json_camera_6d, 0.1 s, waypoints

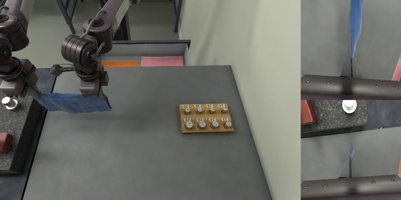R -391 -19 627, 0 49 87, 0 -87 49, 2. L -174 -18 632, 0 49 87, 0 -87 49, 2. Base. Camera 1626, 1 -49 -87
{"right": {"position": [-0.391, -0.019, 0.627], "rotation": [-1.000, -0.004, -0.003, 0.002, -0.872, 0.490], "gripper": 0.002}, "left": {"position": [-0.174, -0.018, 0.632], "rotation": [-1.000, -0.004, -0.002, 0.003, -0.871, 0.492], "gripper": 0.002}, "base": [0.000, 0.000, 0.000]}

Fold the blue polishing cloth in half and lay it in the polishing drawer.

{"right": {"position": [-0.378, -0.050, 0.655], "rotation": [-1.000, -0.004, 0.000, 0.003, -0.873, 0.487], "gripper": 0.000}, "left": {"position": [-0.161, -0.049, 0.658], "rotation": [-1.000, 0.005, -0.011, -0.010, -0.874, 0.486], "gripper": 0.000}, "base": [0.000, 0.000, 0.000]}
